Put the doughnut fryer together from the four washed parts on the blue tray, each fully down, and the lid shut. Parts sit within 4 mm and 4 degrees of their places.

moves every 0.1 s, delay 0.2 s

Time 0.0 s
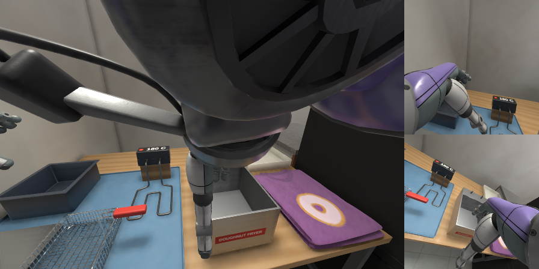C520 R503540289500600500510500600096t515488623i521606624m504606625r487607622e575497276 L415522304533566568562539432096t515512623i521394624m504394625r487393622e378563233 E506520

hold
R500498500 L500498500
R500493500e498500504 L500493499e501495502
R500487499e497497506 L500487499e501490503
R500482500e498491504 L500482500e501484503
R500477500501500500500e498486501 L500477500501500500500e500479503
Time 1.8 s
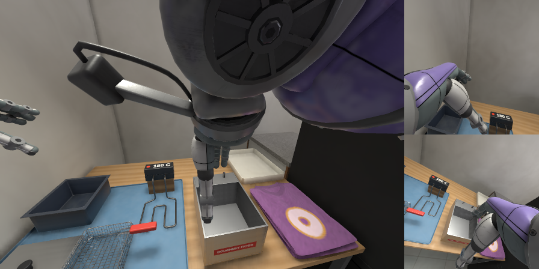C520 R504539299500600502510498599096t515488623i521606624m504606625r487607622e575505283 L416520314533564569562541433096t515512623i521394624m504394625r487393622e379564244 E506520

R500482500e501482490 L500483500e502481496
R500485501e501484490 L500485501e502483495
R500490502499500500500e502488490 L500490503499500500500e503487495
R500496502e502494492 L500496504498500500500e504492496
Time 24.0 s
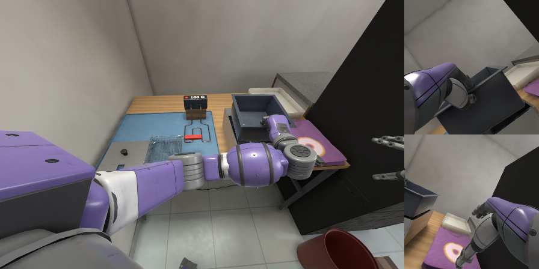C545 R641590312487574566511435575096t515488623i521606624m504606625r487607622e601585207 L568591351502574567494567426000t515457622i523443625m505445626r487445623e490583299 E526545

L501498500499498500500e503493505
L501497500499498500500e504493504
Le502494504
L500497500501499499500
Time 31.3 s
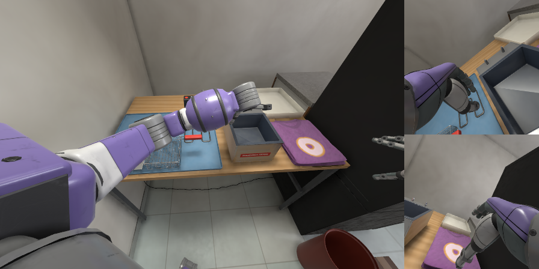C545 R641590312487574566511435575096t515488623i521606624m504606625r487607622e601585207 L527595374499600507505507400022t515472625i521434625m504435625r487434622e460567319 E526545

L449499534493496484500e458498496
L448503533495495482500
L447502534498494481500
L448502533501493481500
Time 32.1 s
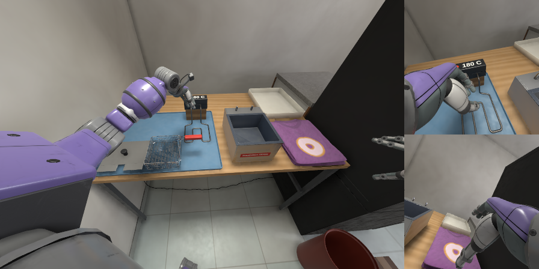C545 R641590312487574566511435575096t515488623i521606624m504606625r487607622e601585207 L483596403550586503520492402022t515472625i521434625m504435625r487434622e427568312 E526545

L462503522509491486500e485504489
L473502515507493490500
L482501510505495494500
L492501505
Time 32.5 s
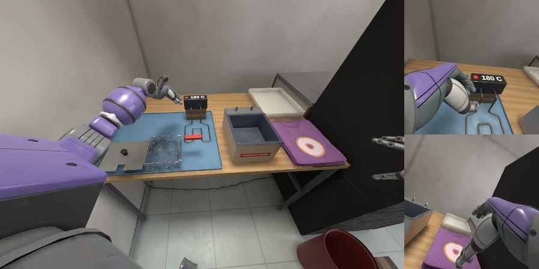C545 R641590312487574566511435575096t515488623i521606624m504606625r487607622e601585207 L467596413566573520531499405022t515472625i521434625m504435625r487434622e421570308 E526545

hold
hold
hold
hold
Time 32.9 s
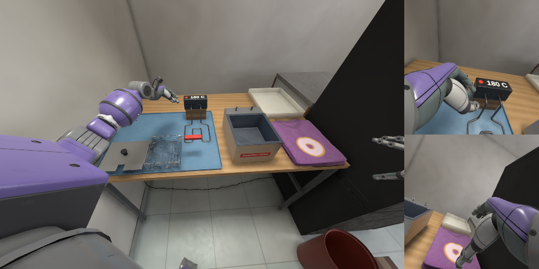C545 R641590312487574566511435575096t515488623i521606624m504606625r487607622e601585207 L465596414567571523533500406022t515472625i521434625m504435625r487434622e421570307 E526545

hold
L501500500
L502500500
hold
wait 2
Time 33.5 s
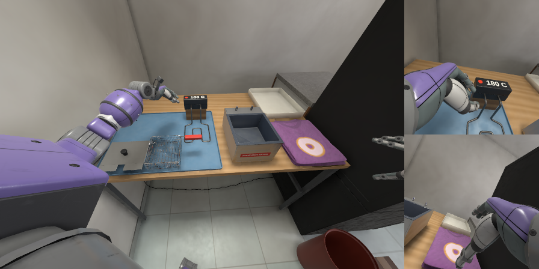C545 R641590312487574566511435575096t515488623i521606624m504606625r487607622e601585207 L466596414567571523533500406022t515472625i521434625m504435625r487434622e421570308 E526545

B500501498
B501506494
B503513488
B505519481
B506524475
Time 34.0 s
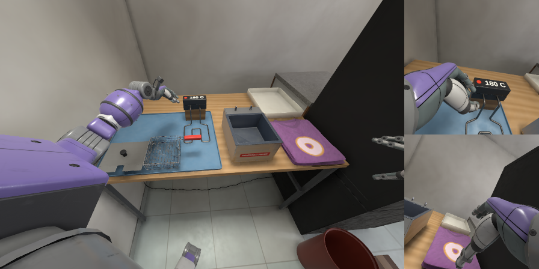C545 R641590313487574566511435575096t515488623i521606624m504606625r487607622e601585208 L465596414566571523533500406022t515472625i521434625m504435625r487434622e420570308 E526545

B507528471
B508532468
B508533466
B508534465
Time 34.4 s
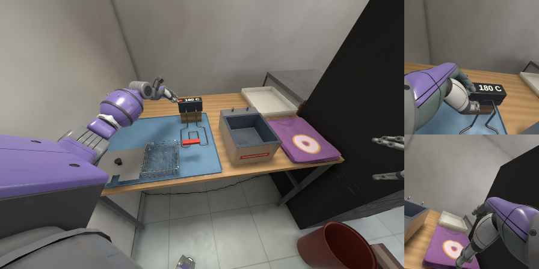C545 R641590312487574566511435575096t515488623i521606624m504606625r487607622e601585207 L466596414566571523533500406022t515472625i521434625m504435625r487434622e421570308 E526545

B508533466
B508531469
B507527473
B505523477
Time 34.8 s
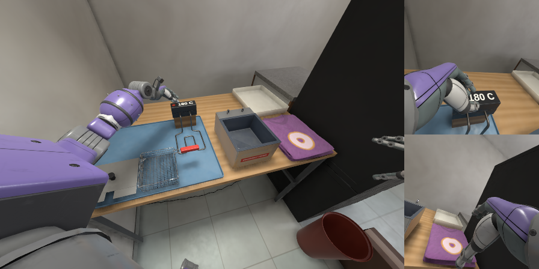C545 R641589312487574566511435575096t515488623i521606624m504606625r487607622e602585207 L466597414567571523533500406022t515472625i521434625m504435625r487434622e422570307 E526545

L500500499 B504517483
B503511488
hold
hold
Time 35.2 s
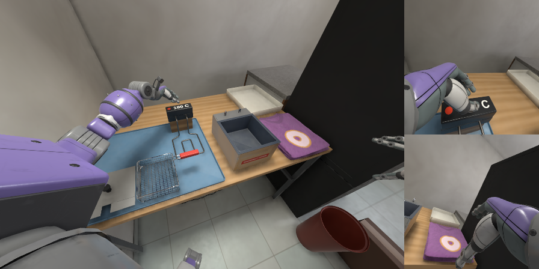C545 R641589312487574566511435575096t515488623i521606624m504606625r487607622e602585207 L466597414567571523533500406022t515472625i521434625m504435625r487434622e422570307 E526545

hold
hold
hold
hold
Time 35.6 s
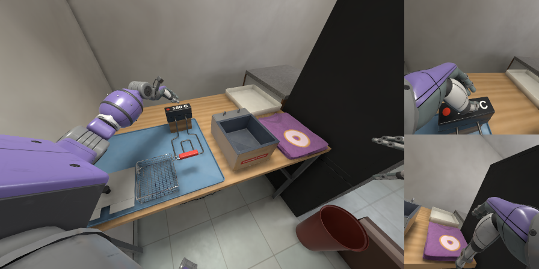C545 R641590312487574566511435575096t515488623i521606624m504606625r487607622e601585207 L465596414567571523533500406022t515472625i521434625m504435625r487434622e421570308 E526545

hold
hold
L500504500t500505500i500495500m500495500r500495500
L501509500t500511500i500490500m500490500r500490500
L502515500t500515500i500485500m500485500r500488500
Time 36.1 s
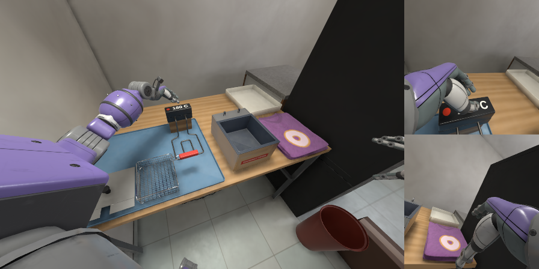C545 R641590312487574566511435575096t515488623i521606624m504606625r487607622e601585207 L465597414567571523533500406024t515472625i521434625m504434625r487433622e421571307 E526545

L503521501t500517500i500483500m500483500r500486500
L503525501t500513500m500487500r500487500
L504526501
L503523501
